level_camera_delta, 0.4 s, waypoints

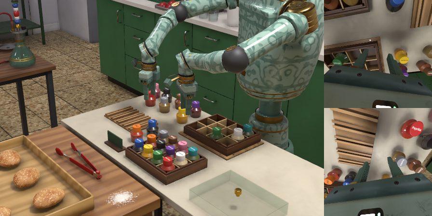R -57 810 1948, 1 100 0, 44 0 90, 54. L 95 805 1783, 0 100 0, -27 0 96, 54. Base. Camera 916, 0 41 91, 100 0 0

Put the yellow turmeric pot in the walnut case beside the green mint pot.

R500500500500500500500 L500500500500500500500 B495539371
